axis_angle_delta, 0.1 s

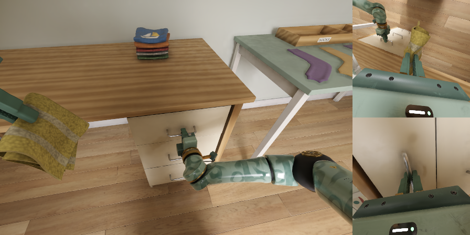R 642 -113 663, 98 0 -21, -21 0 -98, 10. L 469 205 984, 16 -28 -95, 2 96 -29, 10. Base. Head -10 45. Camera 256 -14 1154, 69 -12 -71, -17 -99 0

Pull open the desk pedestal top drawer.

right position: -2.1 0.1 0.0; rotation: 0.99 -0.07 0.15 0.3; gripper: 0.0
left position: -0.2 0.0 0.1; rotation: 0.08 -0.87 -0.48 0.2; gripper: 0.7
base: 0.0 0.0 0.0
head: 0.1 -0.1
